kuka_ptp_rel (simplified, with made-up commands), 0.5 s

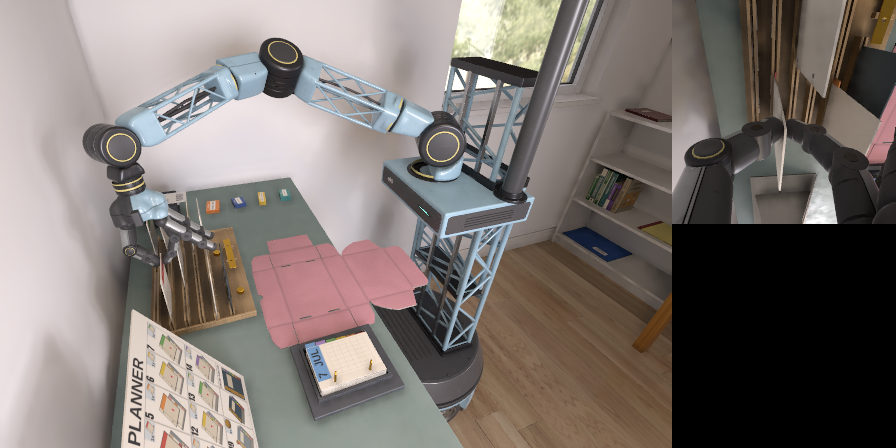R joints 25 67 63 69 -50 78 -149, 862 85 160, -11 9 -99, -99 -3 11, 0, tips 0 -12 175, 30 119 162, 0 8 178, -30 120 161. Torso joints 504. Base. Camera 728 865 717, -31 -78 -55, -94 35 3

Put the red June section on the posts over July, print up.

PTP_REL {A1 -0.31, A2 -4.39, A3 2.83, A4 -3.77, A5 2.78, A6 6.82, A7 -1.12}
SET_thumb({thumb_x 0.0, thumb_y 5.7, thumb_z -3.2})
SET_index({index_x 0.0, index_y -9.8, index_z 7.9})
SET_middle({middle_x 0.0, middle_y -7.1, middle_z -4.7})
SET_ring({ring_x 0.0, ring_y -14.6, ring_z 9.9})
